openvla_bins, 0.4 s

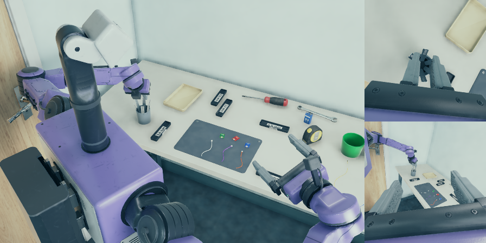R 218 76 939, -43 -52 74, 81 -59 6, 94. L -164 -106 1637, 9 28 95, 99 5 -11, 23. Base. Camera 1104, -3 -76 -65

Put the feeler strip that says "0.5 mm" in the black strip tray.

128 128 128 128 128 128 255 128 127 130 120 127 130 63 128 128 128
